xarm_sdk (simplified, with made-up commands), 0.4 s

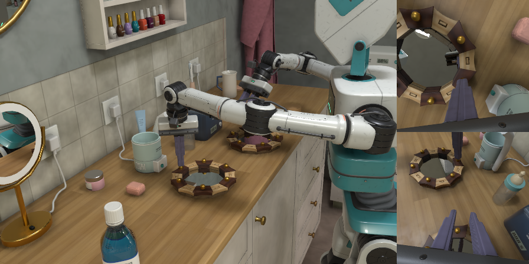R 470 -130 134, 45 46 -77, 71 -70 0, 29. L 635 102 60, 3 -9 -100, 96 27 0, 0. Base. Camera 276 1338 715, 21 -90 -39, -98 -21 -5
right.set_servo_cartesian([469.6, -129.6, 133.7, 179.7, -40.0, 45.6])
right.set_gripper_position(190)
left.set_servo_cartesian([634.9, 102.3, 60.3, 179.9, 5.7, 105.5])
left.set_gripper_position(0)
base.move(0.0, 0.0, 0.0)

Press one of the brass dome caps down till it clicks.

right.set_servo_cartesian([469.7, -129.6, 133.3, 179.8, -40.0, 45.6])
left.set_servo_cartesian([635.6, 102.1, 35.9, 179.9, 6.0, 105.6])
